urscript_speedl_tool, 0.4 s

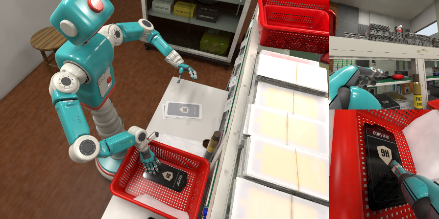R -60 848 338, 9 96 25, 34 20 -92, 20, tips 37 68 49, 17 96 63, 2 101 67, -11 96 65, -26 80 58. L 91 656 626, -5 31 -95, -79 58 23, 63, tips 10 8 81, 14 -69 82, 3 -70 83, -8 -70 80, -19 -69 68. Camera 876, 0 82 58, 100 0 0

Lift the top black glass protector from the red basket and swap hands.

speedl(in_tool([-0.002, 0.001, 0.004, 0.00, 0.00, 0.00]), a=5) # right
rq_move(183) # right
set_thumb([0.000, 0.000, 0.000]) # right
set_index([0.000, 0.000, 0.000]) # right
set_middle([0.000, -0.011, 0.011]) # right
set_ring([0.000, 0.000, 0.000]) # right
set_little([0.000, 0.000, 0.000]) # right
speedl(in_tool([0.000, 0.000, 0.000, 0.00, 0.00, 0.00]), a=5) # left
rq_move(0) # left
set_thumb([0.000, 0.000, 0.000]) # left
set_index([0.000, 0.000, 0.000]) # left
set_middle([0.000, 0.000, 0.000]) # left
set_ring([0.000, 0.000, 0.000]) # left
set_little([0.000, 0.000, 0.000]) # left
